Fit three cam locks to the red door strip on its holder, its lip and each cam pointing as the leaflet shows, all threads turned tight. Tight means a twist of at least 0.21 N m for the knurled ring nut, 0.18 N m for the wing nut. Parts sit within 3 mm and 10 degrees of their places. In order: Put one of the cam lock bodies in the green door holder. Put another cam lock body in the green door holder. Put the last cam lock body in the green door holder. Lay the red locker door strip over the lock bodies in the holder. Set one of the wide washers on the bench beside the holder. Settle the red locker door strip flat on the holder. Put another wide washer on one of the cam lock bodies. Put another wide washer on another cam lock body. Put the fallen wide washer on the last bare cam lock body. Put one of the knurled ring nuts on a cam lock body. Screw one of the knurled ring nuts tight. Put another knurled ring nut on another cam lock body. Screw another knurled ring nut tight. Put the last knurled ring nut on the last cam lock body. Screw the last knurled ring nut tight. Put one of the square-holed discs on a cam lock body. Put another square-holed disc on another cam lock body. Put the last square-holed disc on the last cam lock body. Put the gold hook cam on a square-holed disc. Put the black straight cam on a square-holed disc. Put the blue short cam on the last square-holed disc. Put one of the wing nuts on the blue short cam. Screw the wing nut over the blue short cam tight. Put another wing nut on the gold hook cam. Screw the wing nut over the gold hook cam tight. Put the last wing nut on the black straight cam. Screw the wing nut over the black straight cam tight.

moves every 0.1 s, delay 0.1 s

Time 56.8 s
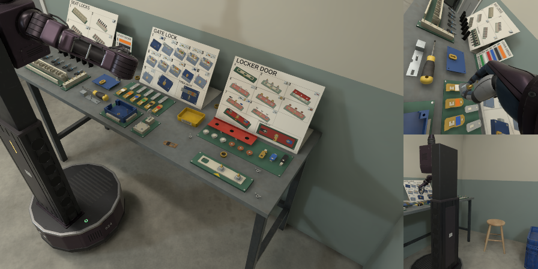C543 R401717584500600501471499596007t513525605i513551605m505538553r492535548l482535543e428649503

R524500462499511500500
R519500470500508500500
R512500479500505500500
R508500487
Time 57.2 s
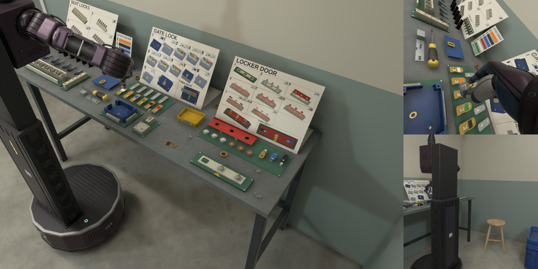C543 R410717571500600501483499599006t514526604i513552606m505538553r492536547l482535542e425640492

R503500494499501500500
hold
hold
hold
hold
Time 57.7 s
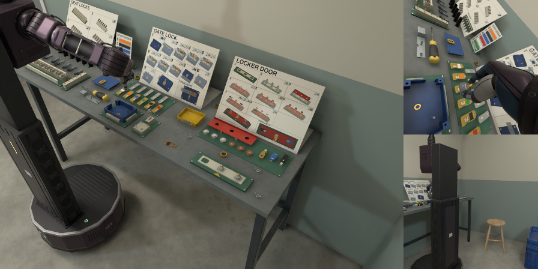C543 R411717569500600500484500599006t514526604i513552606m505538553r492536547l482535542e425639491

hold
R499500502
hold
Rt500508498i502490497
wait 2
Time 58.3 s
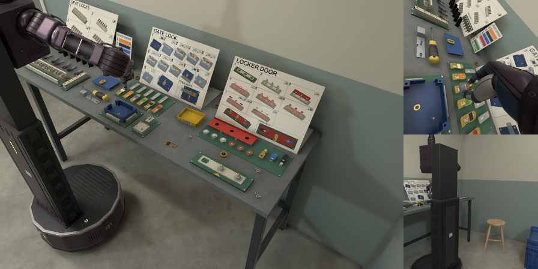C543 R411717569500600500484500599007t514526604i513552606m505538553r492536547l482535542e425639491

B500499500
B499494500
B498488500
R500500499 B497482500
